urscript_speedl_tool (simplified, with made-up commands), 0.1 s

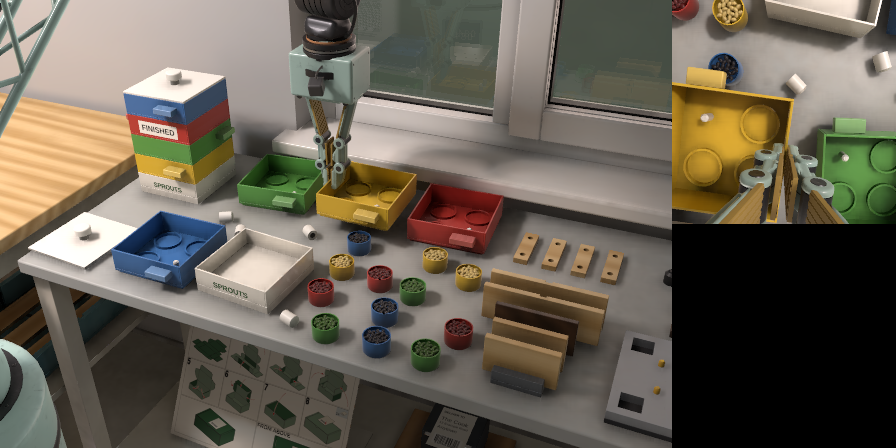R -25 655 1240, 0 100 1, -90 -1 43, 2. Base. Camera 739, -2 52 85, 100 3 0

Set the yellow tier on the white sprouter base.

speedl(in_tool([0.257, 0.104, -0.064, 0.00, 0.01, 0.12]), a=5)
rq_move(255)
set_base([0.000, 0.000, 0.00])
